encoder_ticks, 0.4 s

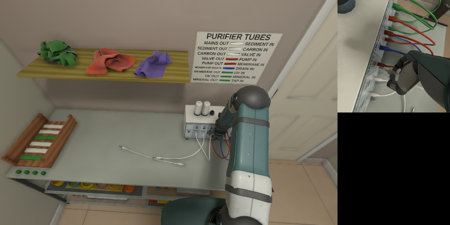R joints 12 58 100 10 106, 595 -80 929, 42 51 -75, -24 -74 -63, 1, tips 17 34 106, 19 55 108, 6 44 63. Torso joints 844. Base. Head 2 48. Camera 19 176 1794, 67 2 -74, 4 -100 0
2179,2713,3191,2160,3249,1,17,34,106,19,55,108,6,44,63,844,0,0,2048,2071,2595

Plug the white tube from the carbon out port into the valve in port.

2185,2724,3163,2177,3248,0,21,54,94,24,33,92,6,45,63,844,0,0,2048,2071,2595
